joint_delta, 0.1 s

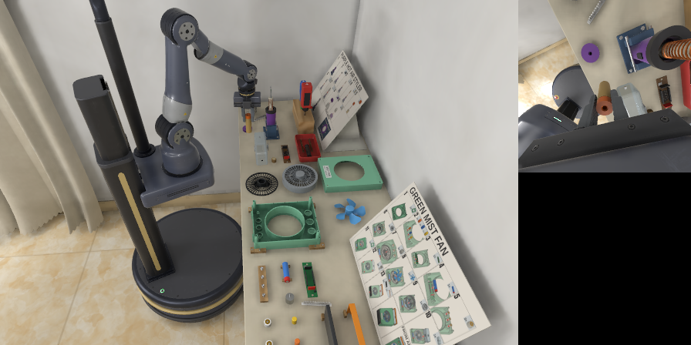R joints -13 20 109 0 52 -51, 389 76 877, 0 1 -100, 89 -45 -1, 24. Torso joints 425. Base. Camera -98 -1128 1764, 29 67 -68, 90 -43 -3

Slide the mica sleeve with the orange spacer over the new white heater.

R503456449503599556495
